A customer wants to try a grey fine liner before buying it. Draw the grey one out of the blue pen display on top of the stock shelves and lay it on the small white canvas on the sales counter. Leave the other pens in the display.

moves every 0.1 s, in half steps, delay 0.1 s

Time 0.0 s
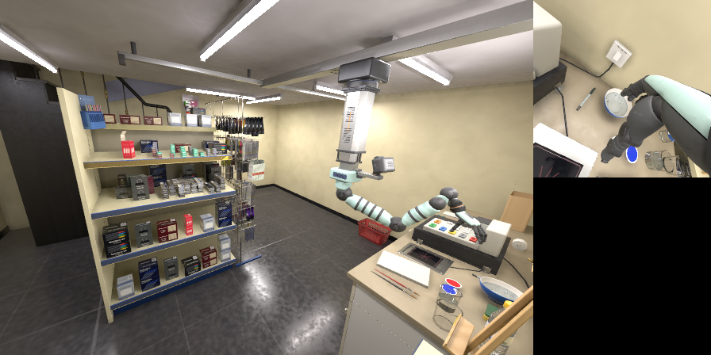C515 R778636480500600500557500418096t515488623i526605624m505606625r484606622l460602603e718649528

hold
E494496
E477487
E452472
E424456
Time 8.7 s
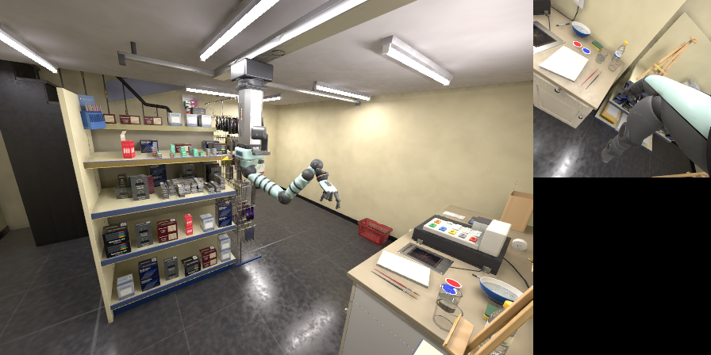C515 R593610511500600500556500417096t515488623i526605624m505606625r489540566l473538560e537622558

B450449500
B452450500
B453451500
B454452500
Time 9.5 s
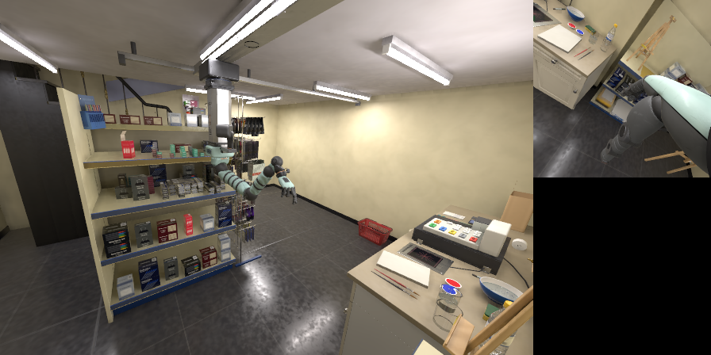C515 R534610521500600500556500417096t515488623i526605624m505606625r489540566l473538560e477622568

B462460499
B464462499
B465465500
B468467500
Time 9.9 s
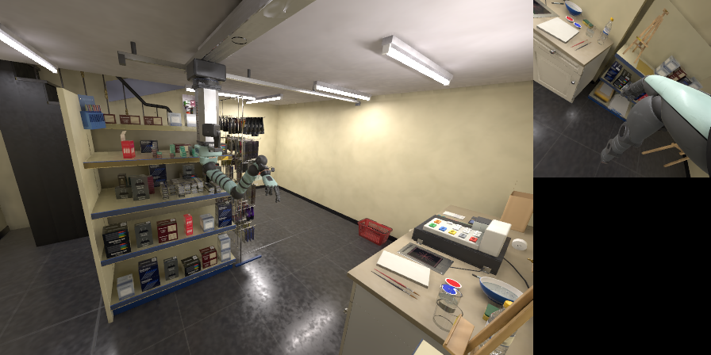C515 R510610525500600500556500417096t515488623i526605624m505606625r489540566l473538560e453622572

B470469500
B473471500
B475474500
B478477500
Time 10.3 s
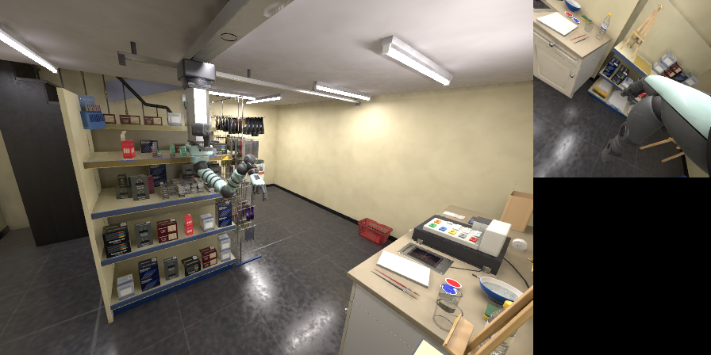C515 R492610528500600500556500417096t515488623i526605624m505606625r489540566l473538560e434622576

B480480500
B482482500
B485485500
B488488500
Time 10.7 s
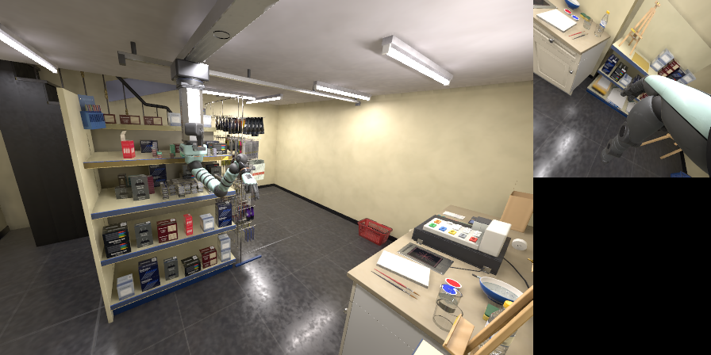C515 R480610530500600500556500417096t515488623i526605624m505606625r489540566l473538560e421622578

B495491500
B499493500
B501496500
hold
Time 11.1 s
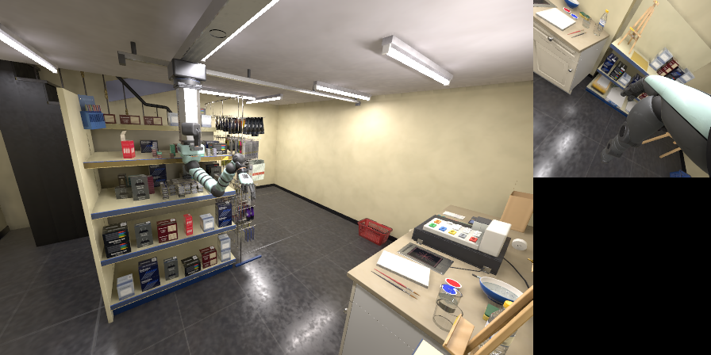C515 R476610530500600500556500417096t515488623i526605624m505606625r489540566l473538560e416622578

hold
hold
hold
R488496473492500495500t500503501i500498501m500497500
R475490444483498491500t500506501i499494501m500494500
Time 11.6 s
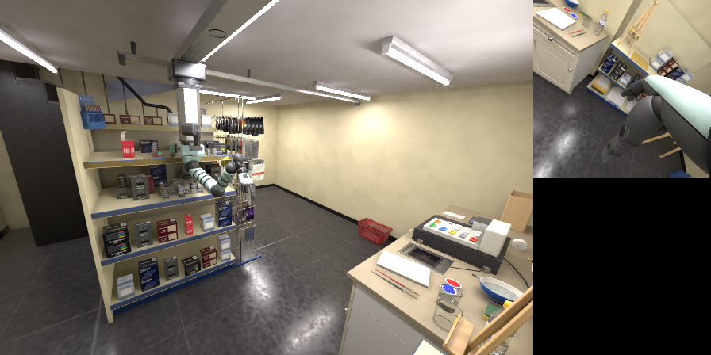C515 R475610530500600500556500417096t515488623i526605624m505606625r489540566l473538560e416622578

R459484419475498488500t500509501i499491501m500491500
R450476408469498484500t500510501i499490500m500489500
R438474403465498485500t500510500i499490500m500489500
R432470405463496485500t500511500i499490500m500489500
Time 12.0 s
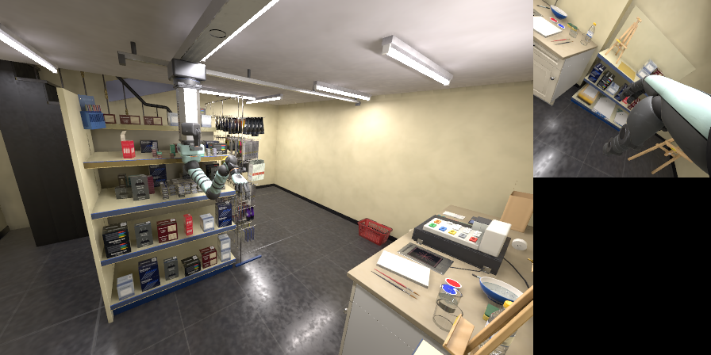C515 R468606513509598482557480420085t515497624i525596626m505597625r489540566l473538560e407626571

R424466410461496487500t500511500i499490500m500489500
R419464416459496489500t500511500i499489500m500489500
R412460427459496491500t500511500i499489500m500489500
R404460436459496493500t500510500i499489500m500489500
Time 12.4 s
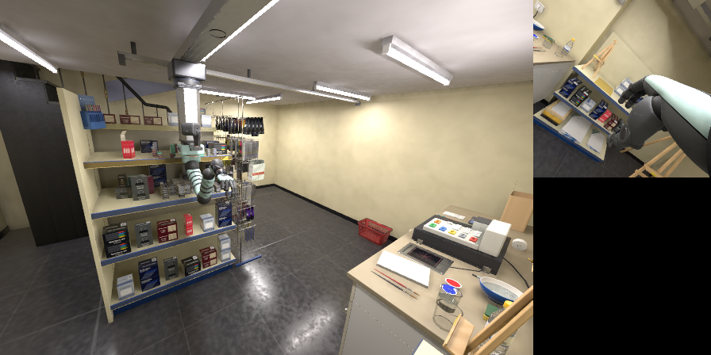C515 R452598492519587455556453432058t515510625i524583626m505583625r489540566l473538560e393632563

R399460446457494495500t500510500i499489500m500489500
R396460454457494495500t500510500i499489500m500489500
R391460467460496497500t500510500i499494500m500495500
R386460477462500501500t500504500i499495500m500495500
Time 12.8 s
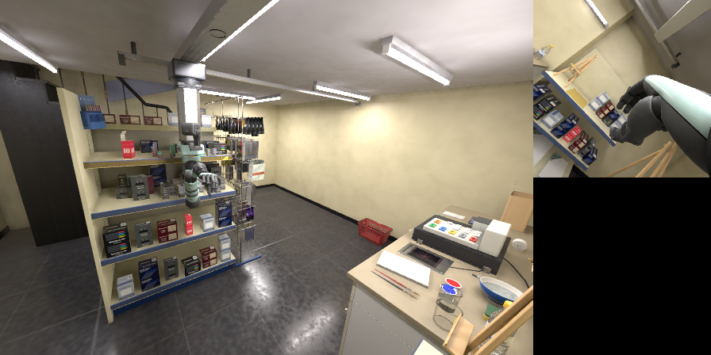C515 R430588479524568431556432453033t515522625i522569626m505570625r489540566l473538560e374638558

R387462489474514502500t500504500m500496500
R388462501484528501500t500504499i500496499m500497499l500500499
R387462513488532503500t501515496i499492498m500493498r500501498l500500498
R385466519487532507500t500502500i500499500m500499500r500501500l500499500
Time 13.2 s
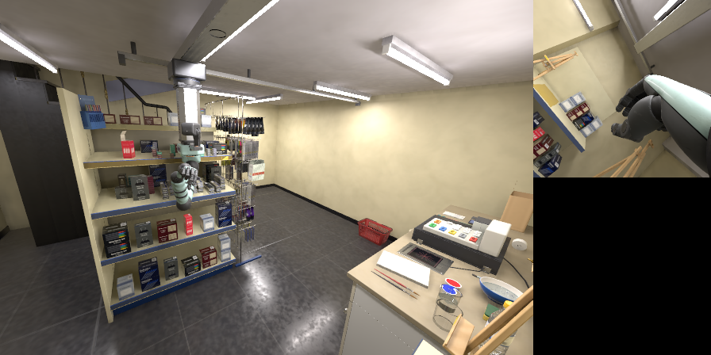C515 R405579475516552416553423463021t515528625i522564626m505564625r489540566l473538560e361642557

R386466525485530509500t500505498i500498499m500497499r500500499l500500499
R386470529483528511500t499494502i500504501m500503501r500500501l500500501
R386468531483526513500
R388468533483526513500r500500501
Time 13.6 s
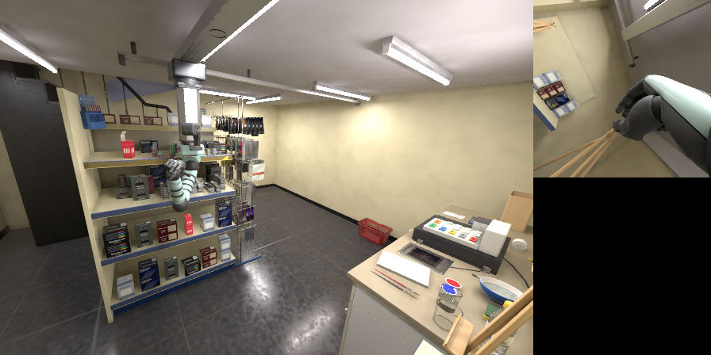C515 R379571480494541409549422461012t515535623i522561625m505561624r489540565l473538559e354646558

R387468537481526516500
R389470541481526518500
R387466543481528518500
R391468545483528517500
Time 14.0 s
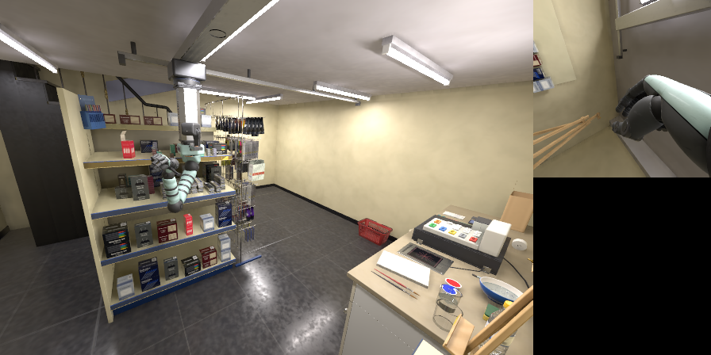C515 R354563488472526408551423463018t515530625i522564625m505564625r489540566l473538560e343648560

R393468547484530519500
R392468551484530521500
R394468555486532521500
R394466557488532521500
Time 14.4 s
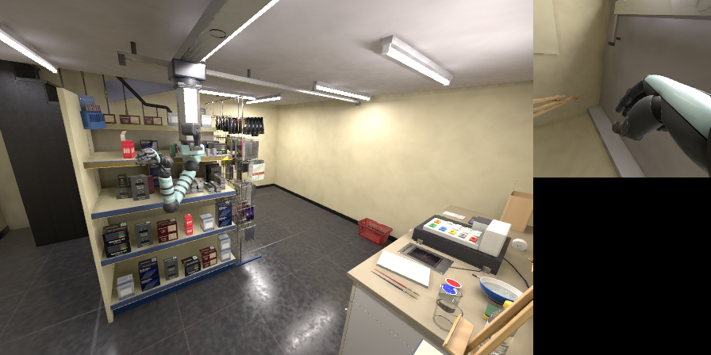C515 R330556499450509414554425461018t515530625i522564625m505564625r489540566l473538560e333650563

R400468558488532521500
R399466560488534521500
R403468562490536521500
R403466564492538521500
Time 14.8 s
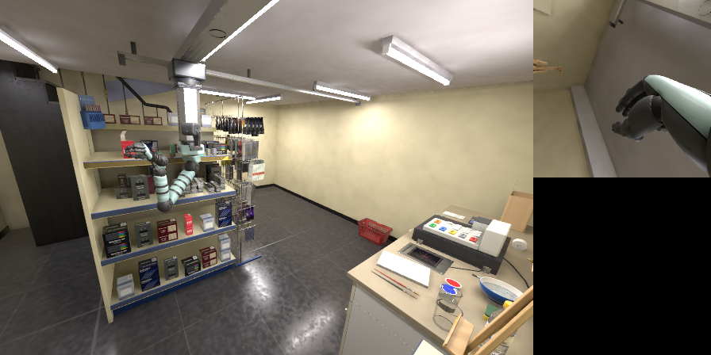C515 R309549510433494426555430455018t515530625i522564625m505564625r489540566l473538560e322650566

R403466566494538521500
R403464568496538520500
R405466570497538518500
R407466570497540518500
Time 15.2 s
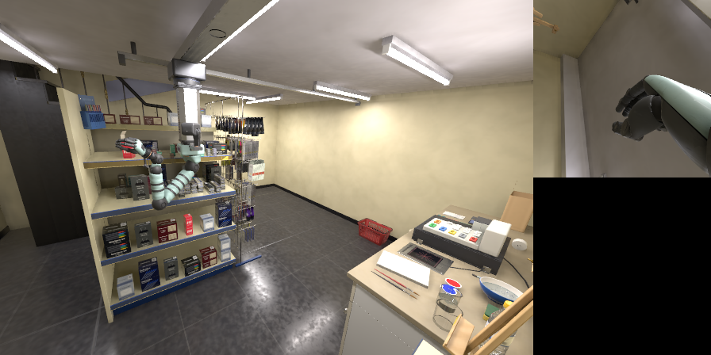C515 R285540528416476452551436442018t515530625i522564625m505564625r489540566l473538560e310649570

R407464572499540516500
R407464572501540516500
R407464572501542514500
R409464572503542512500
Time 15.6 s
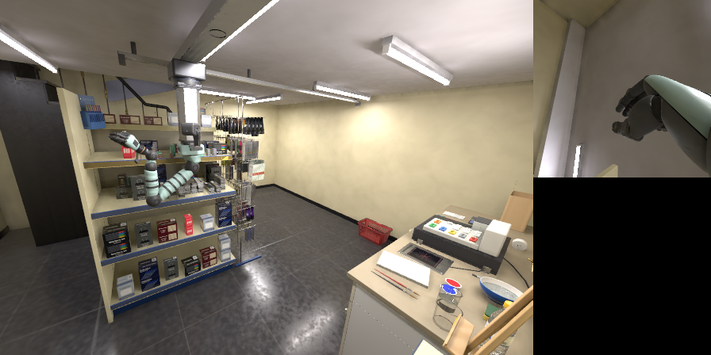C515 R264531544409465478540442429018t515530625i522564625m505564625r489540566l473538560e297645575

R409462572507542511500
R407462572509540509500
R407462572508540505500
R407460572508540503500
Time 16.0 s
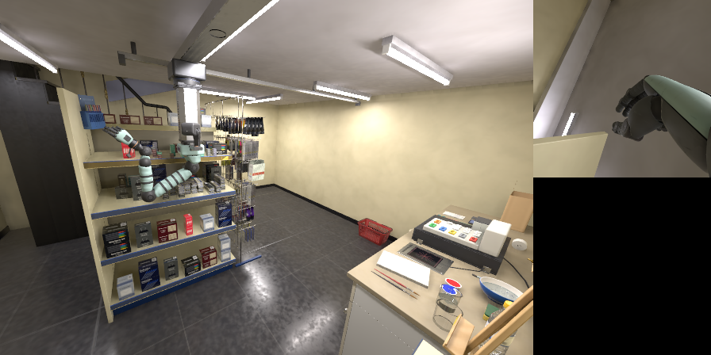C515 R244523561410457505520449417018t515530625i522564625m505564625r489540566l473538560e286638581

R407460572510538501500
R407460572512536499500
R407458572514534497500
R407458570514534495500
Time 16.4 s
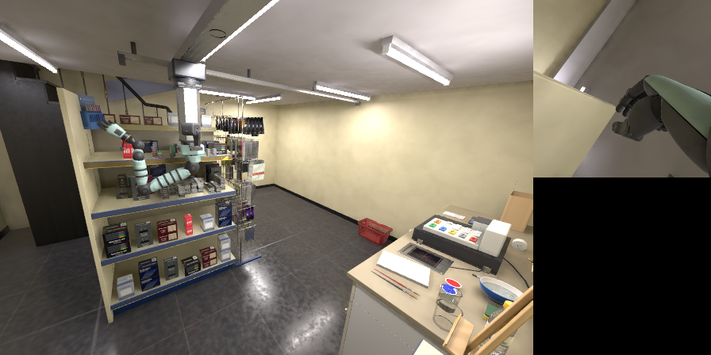C515 R224514578415454527496456410018t515530625i522564625m505564625r489540566l473538560e274628589

R407460570513534491500
R409460572513532489500
R410458574515528487500
R410460574515526483500
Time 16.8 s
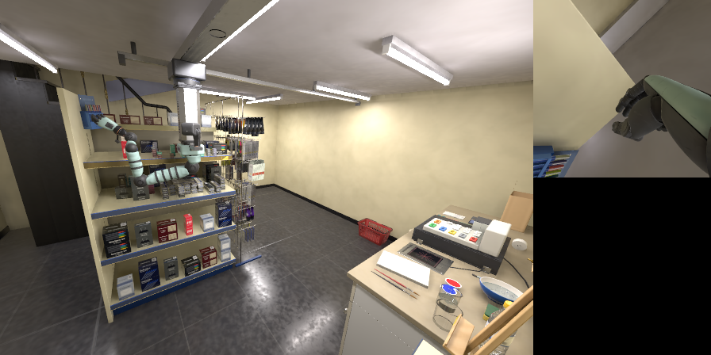C515 R203504595421455543470466411018t515530625i522564625m505564625r489540566l473538560e265614597

R410460576514526479500
R412462575516526477500
R414464577516524473500
R422468577514520469500
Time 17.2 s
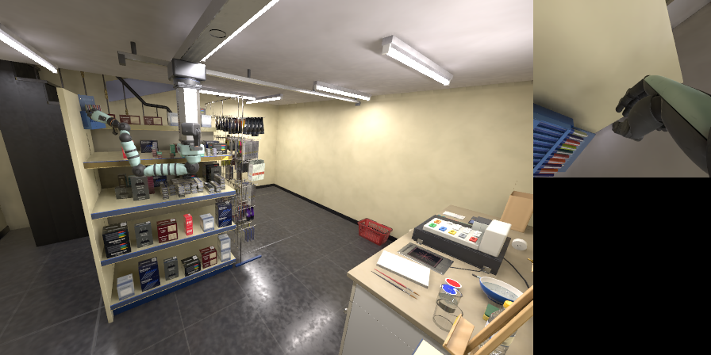C515 R184496612425461554448483416018t515530625i522564625m505564625r489540566l473538560e258595607

R439476565512514473500
R458486546508510477500
R478494524505504486500
hold
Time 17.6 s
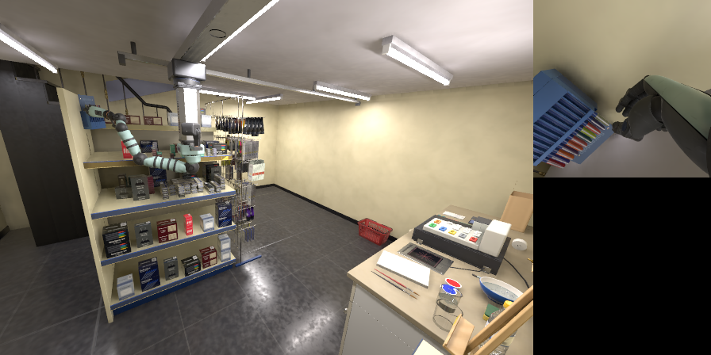C515 R170491627426470560437502423018t515530625i522564625m505564625r489540566l473538560e258576615

hold
R502498498498500500500
R500500498
hold
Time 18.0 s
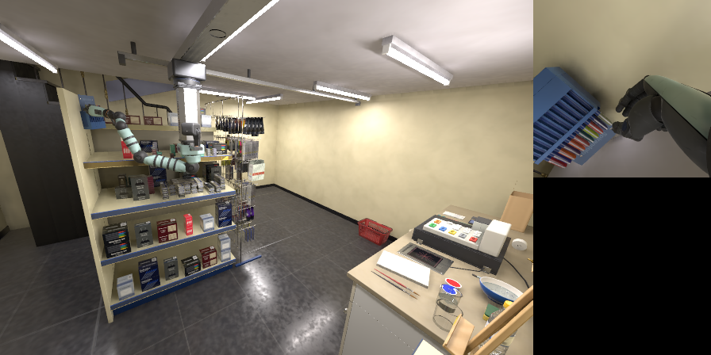C515 R169491628425472560437504423018t515530625i522564625m505564625r489540566l473538560e258574616

hold
hold
R482498505
R463496513
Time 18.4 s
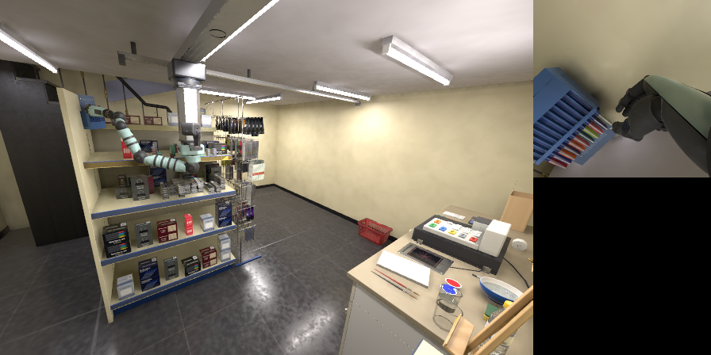C515 R169491628425472560437503423018t515530625i522564625m505564625r489540566l473538560e258574616

R455494520
R455494520
R459492519
R465494519t500502500i500498500m500499500
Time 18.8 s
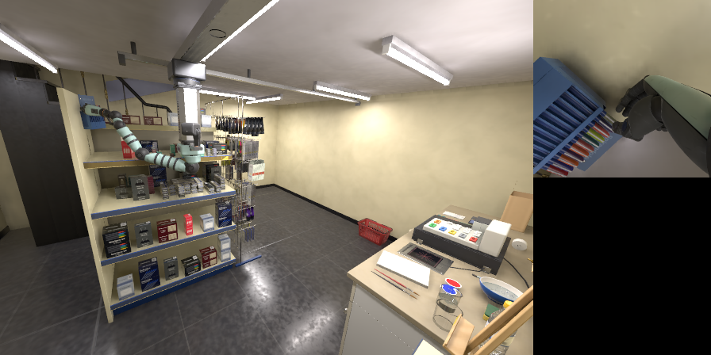C515 R159489632425472561436503423018t515530625i522564625m505564625r489540566l473538560e258569622

R473492516t501504499
R477494514502500500500t501509498i500496499m500497499r500500498l500500498
R482496501t500501500i500499500m500499500r500499500l500499500
R487500493t500498501r500500501l500500501
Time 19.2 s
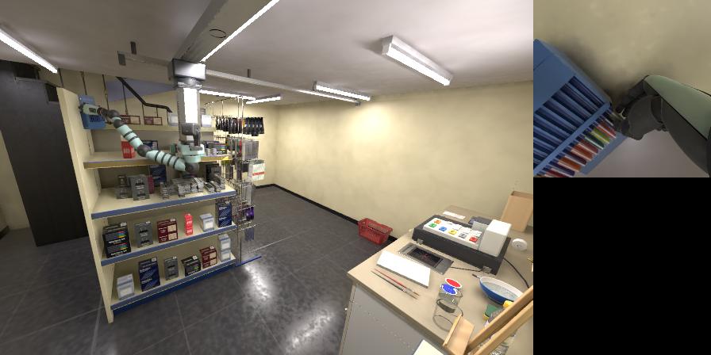C515 R153488635426472561436504423011t515535624i522561625m505562625r489540565l473538559e259563626

R504500504t500497501r500500501l500500501
R516500519
R502500504
R487500485
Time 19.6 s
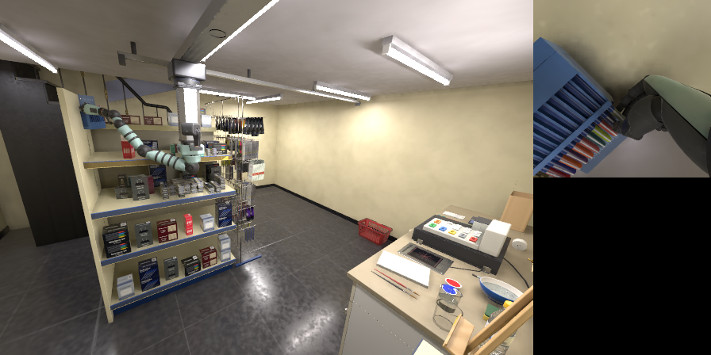C515 R154488636425472560436504423017t515531625i522563626m505563625r489540566l473537560e259564627

R498500498m500499500
R515500517t500501499
R502500504
R487500485
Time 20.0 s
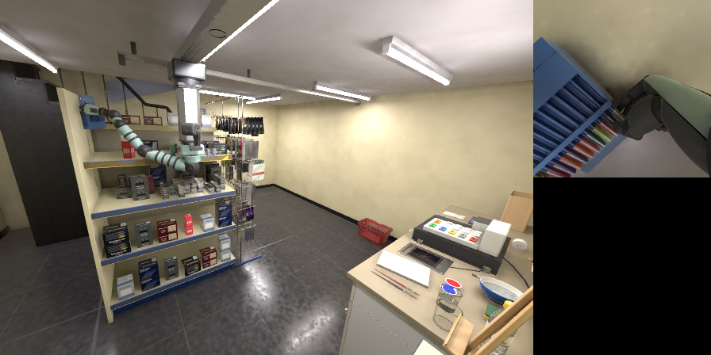C515 R154488636425472560436504423017t515532624i522564626m505563626r489540566l473537560e258564628

R498500496
R513500515
R502500504t500501500
R487500485
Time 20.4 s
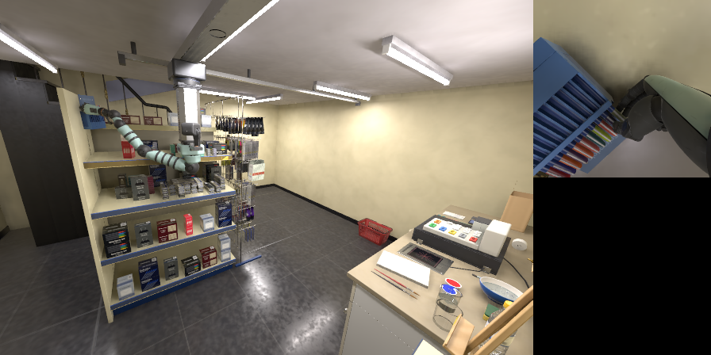C515 R154488636425472560436504423017t515531624i522563626m505563626r489540566l473537560e259564627

R498500496
R513500515
R502500504
R487500487
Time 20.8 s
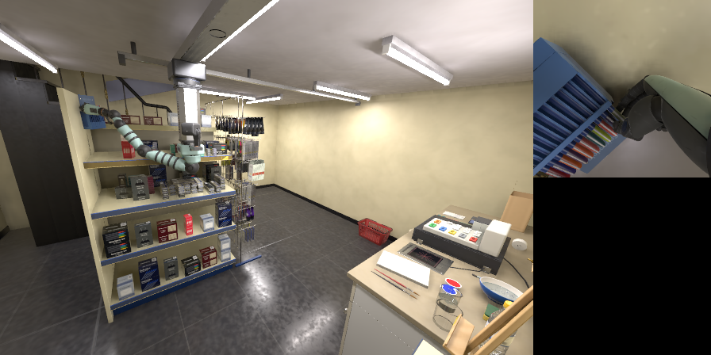C515 R154488636425472560436504423016t515532624i522563626m505563626r489540566l473537560e259564627

R498500498
R513500515
R502500504
R487500483
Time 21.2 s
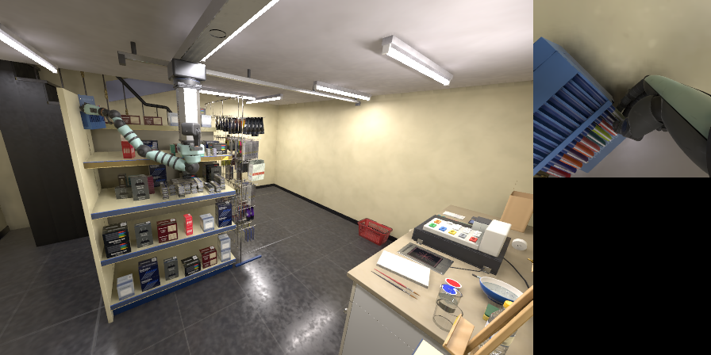C515 R154488637425472560436504423015t515532624i522562626m505562625r489540566l473537560e258564628

R498500494
R513500517
R502500506
R485500483
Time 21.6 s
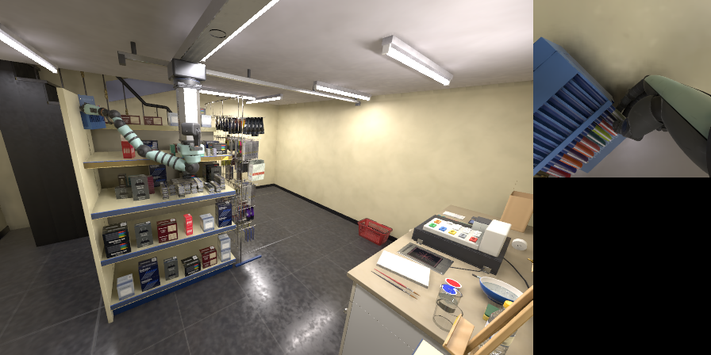C515 R154488637425472560436504423015t515532624i522562626m505562625r489540566l473537560e259564627

R494498495
R509498517
R511500517
R508500505
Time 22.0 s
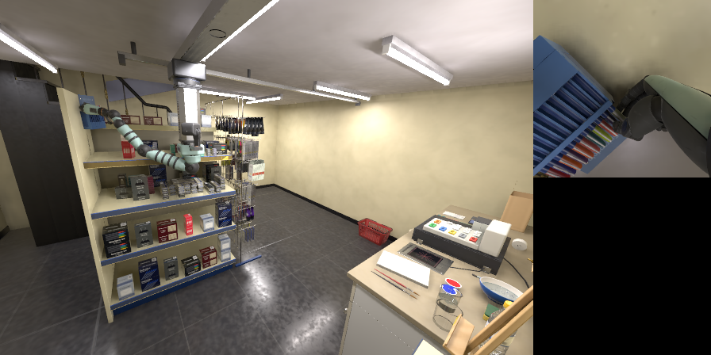C515 R154488637425472560436504423015t515532624i522562626m505562625r489540566l473537560e259563628

hold
R502500500
hold
Ri500499499
Rt500501500i500498499
R498500496t500504500
R495500492i500499500
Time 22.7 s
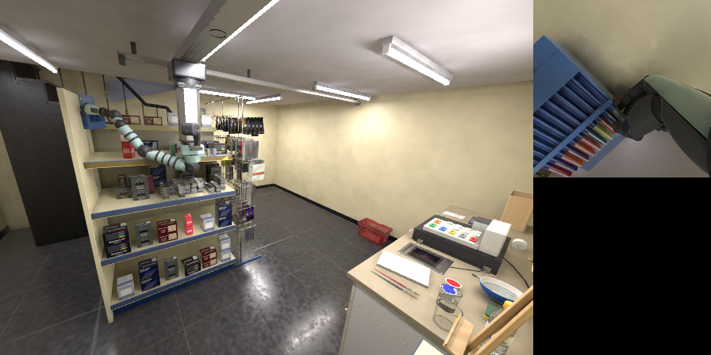C515 R154488637425472560436504423016t515532624i522563625m505563626r489540566l473537560e258564628

Rt500504500
Rt500504500
Rt500504500
Rt500500499i500499500
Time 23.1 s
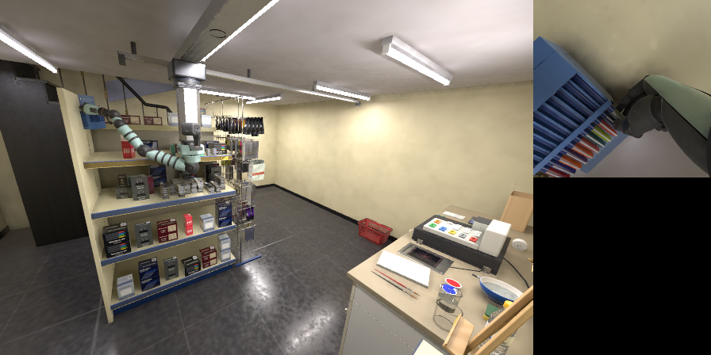C515 R154488636425472560436504423011t515536624i522562625m505562625r489540566l473537560e259563627

R500490500t501507497i500495498m500496498r500500499l500500499
R502478498500500502500t502516494i499491497m500492497r500500497l500500497
R504468498t502521491i499489496m500489495
R504468498498500502500m500491496r500500497
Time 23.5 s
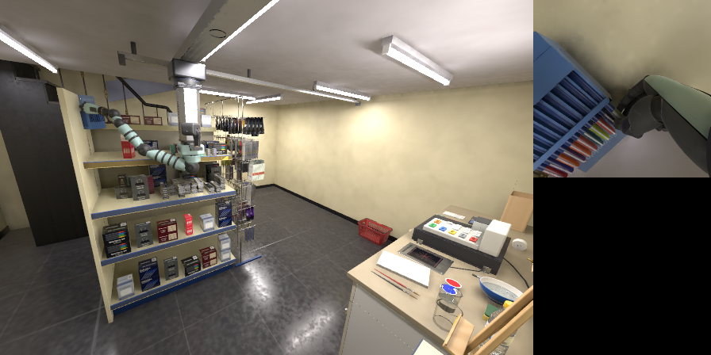C515 R154485636426471560436503423007t515538624i522560625m505560624r489540565l473538559e260561627

R506462498498500504500t502520492r500500497l500500498
R504466498498498504500l500500498
R506466498498498506500r500500497l500500498
R508468499500500506500r500500497l500500498
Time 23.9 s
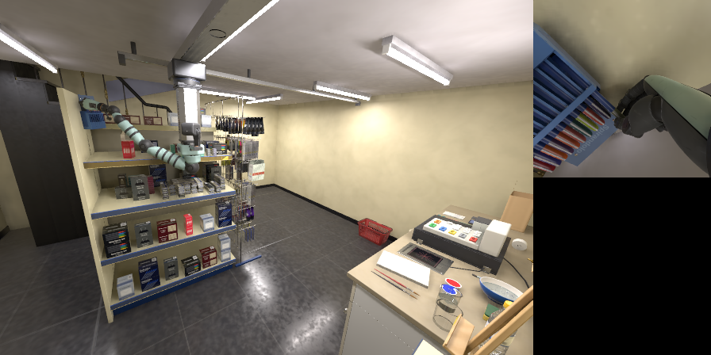C515 R155479636426470561436502423006t515539623i522560625m505560624r489540562l473538556e263552628

R512468499499500508500
R512470501497500510500r500501497l500501498
R512478501499500510500
R512484501499500512500
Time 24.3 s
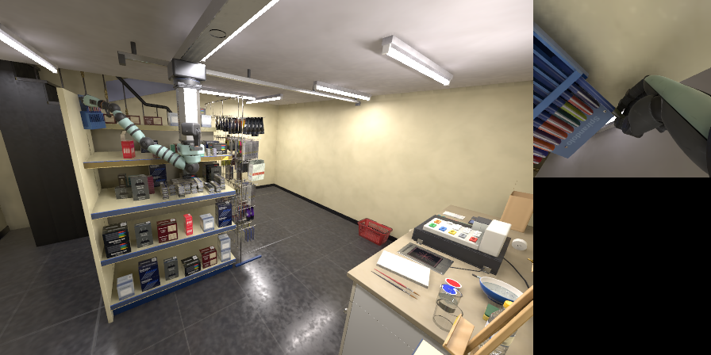C515 R157471636428466561437496423006t515539623i522560625m505560624r488540558l473538553e265548628

R512490503497498512500r500501499l500501498
R514490503497498512500
R512484501499500508500
R510476499
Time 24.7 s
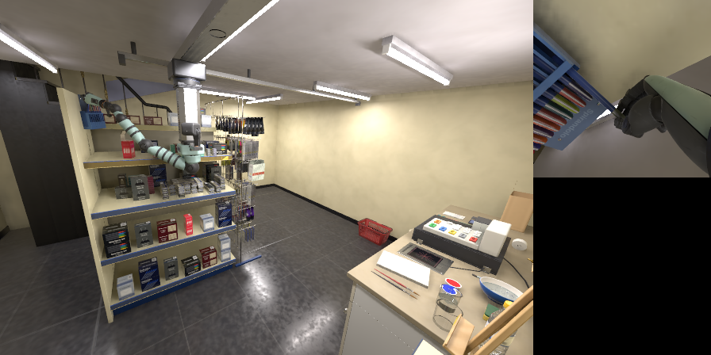C515 R160468636431461561438490422006t515539623i522560625m505560624r488542556l472539551e263553628

R510468499500500502500
R508472499
R504482502
hold
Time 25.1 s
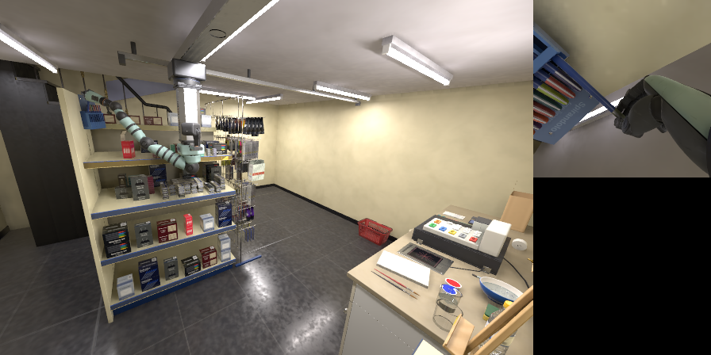C515 R162462636432460561438488422006t515539623i522560625m505560624r488542556l472539551e266547628

R500500500
hold
R502500498
R513500485494496495500
R525502468489492489500
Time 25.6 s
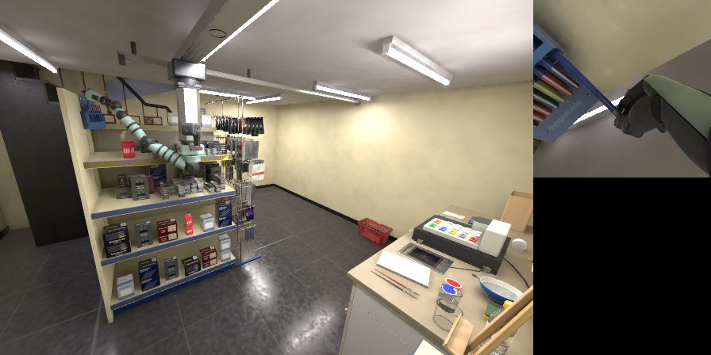C515 R162461636432460561438488422006t515539623i522560625m505560624r488542556l472539551e266546628

R540514451485488487500
R549530438479484486500
R551548434479480486500
R551560436479478490500
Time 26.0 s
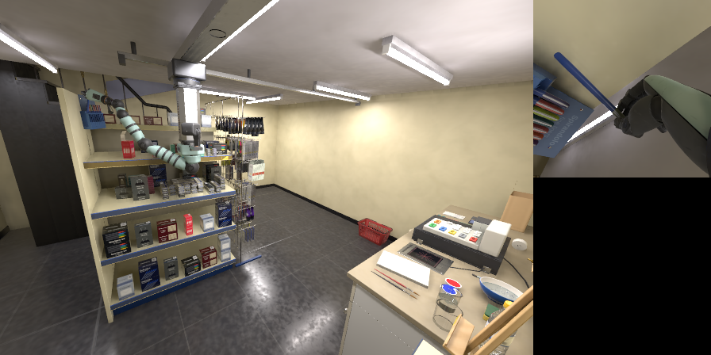C515 R170465626423473558444485419006t515539623i522560625m505560624r488542556l472539551e265551621

R551568438479478494500
R553566438480478496500
R553564438480478496500
R555564437478478498500
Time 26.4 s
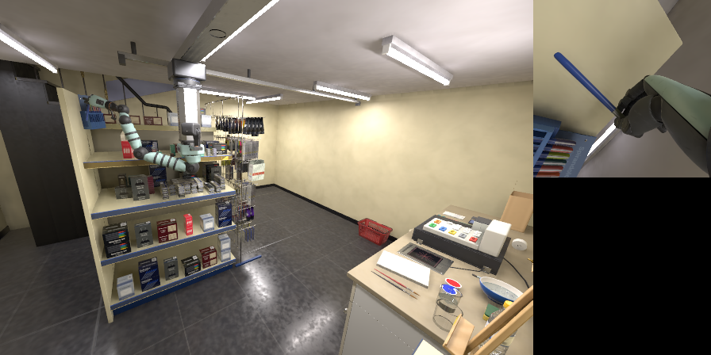C515 R182479611413486547458474413006t515539623i522560625m505560624r488542556l472539551e260568613

R557564437478478500500
R555564439478478502500
R555564441478478504500
R555566441478478504500
